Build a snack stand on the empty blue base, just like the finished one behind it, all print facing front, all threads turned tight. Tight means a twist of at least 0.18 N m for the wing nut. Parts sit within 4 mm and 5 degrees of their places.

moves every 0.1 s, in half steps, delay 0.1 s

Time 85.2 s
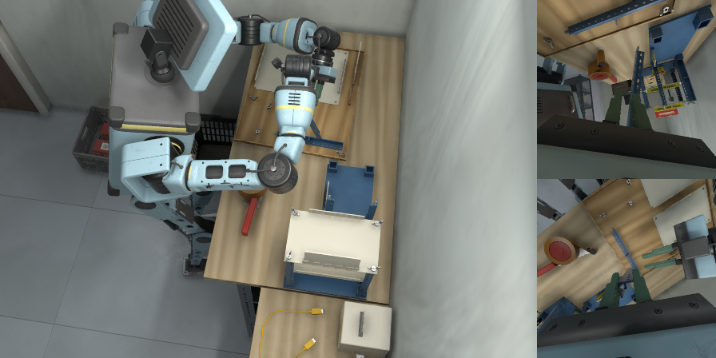C563 R515872512504598518551482584022e498838429 L524895524477560424577463447016e472888599

R548502484509556501500e496494480 L503548495530526457500
R548500484511556501500 L503548497530524457500
R549500482511556501500 L505544496529524455500
R548506480509556501500 L504550494530526457496
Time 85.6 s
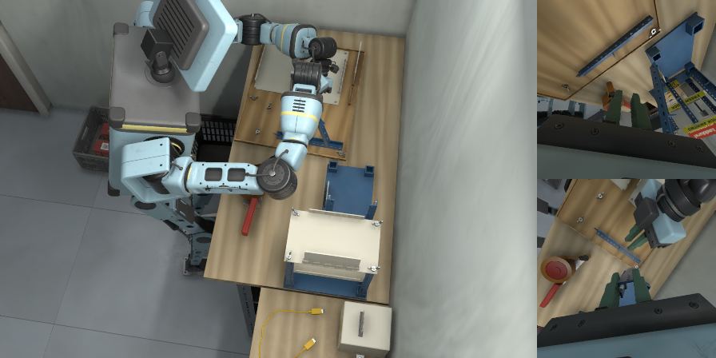C563 R525872509511597522581478555022e497838425 L525905523487582443551456426016e474886598

R549502482509556501500 L506544494530526457500
R549500482509556501500 L507542496530526457500
R549502482509556501500 L509542495530524457500
R549502482509556501500 L509542495530524457500
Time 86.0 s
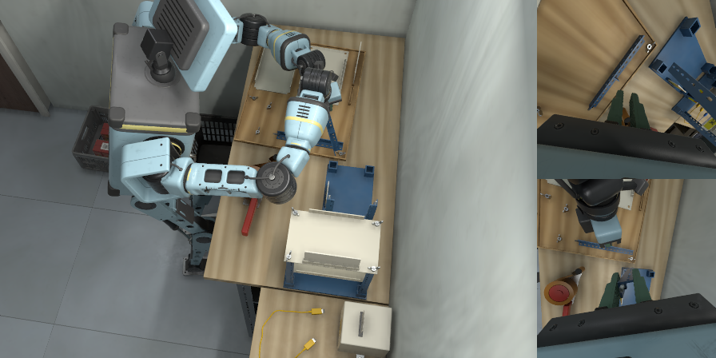C563 R536874504519596522596477515022e497839422 L526916522507593464521463409012e474885598

R548502480509556501500 L508540493527526455500
R548502480509556501500 L506540494528526457500
R546502481509556501500 L506538494529524459500
R546502481511556501500 L506530494524520463500
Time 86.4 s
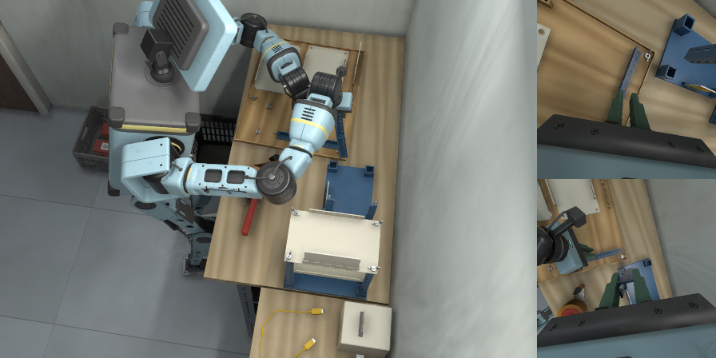C563 R547874500526594519594479473022e497839422 L528925521532593481493482402012e474887598

R548502480510556499500 L505522496518516471500
R548502480509554501500 L504514499511510484500
R548502480509554501500 L502506499
R546502479509556501500
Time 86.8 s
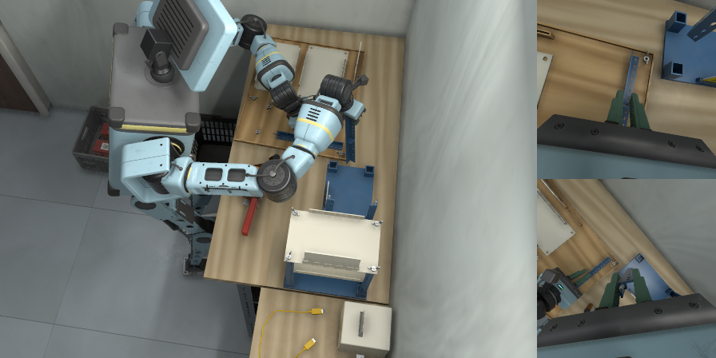C563 R557875496532594514574484435022e498839425 L529930520550586489479500402012e473888597

R546504479509556501500 L500500500500500500500
R546502479509556501500
R546502479509556501500
R546502479509556501500
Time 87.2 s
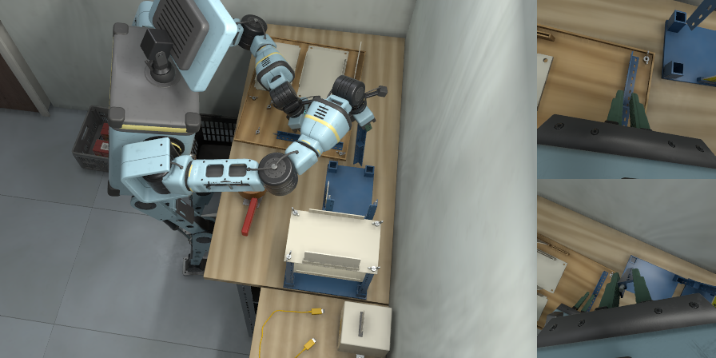C563 R567876491535593506541491409022e498839430 L529930520550586489478500402012e473888597

R546502479509556501500
R540506481509550501500
R533510485506542500500
R524516490504530501500
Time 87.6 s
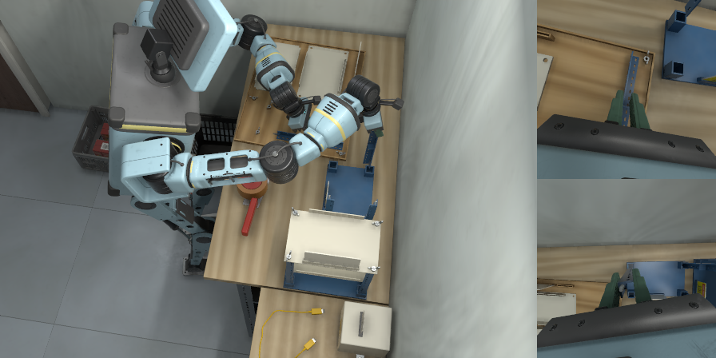C563 R577877487535594498501498400022e499839440 L529930520550586489478500402012e473888597

R513518496502516499500
R506516498502506499500
hold
R499500498500500500500
